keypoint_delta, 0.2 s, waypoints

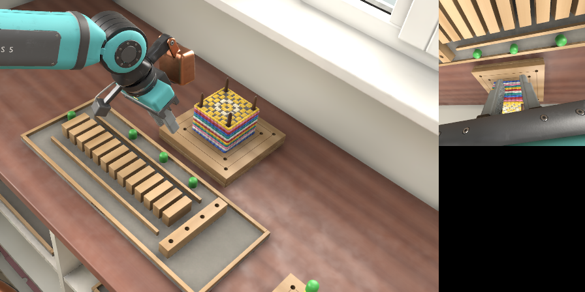R -28 683 750, 40 90 17, -70 18 69, 27. Camera 1593, 8 70 71, 99 -11 0

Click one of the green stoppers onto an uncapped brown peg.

R497539472481507528479493528
